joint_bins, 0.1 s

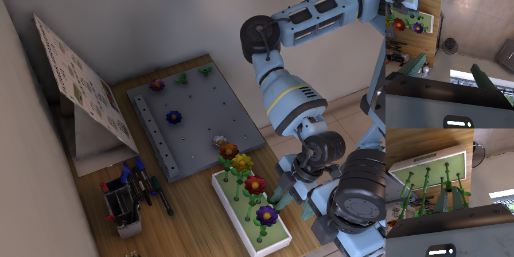R joints 86 14 -99 105 50 -84 97, 422 0 173, 39 0 -92, 1 100 0, 13. L joints 119 35 -90 83 -75 103 -130, 500 208 466, 0 0 -100, 0 100 0, 110. Torso joints 508. Base. Camera 812 362 1178, -24 -53 -81, -91 41 -1

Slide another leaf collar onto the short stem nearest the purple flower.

124 127 126 125 124 131 128 0 128 128 128 128 128 128 128 255 128 128 128 128
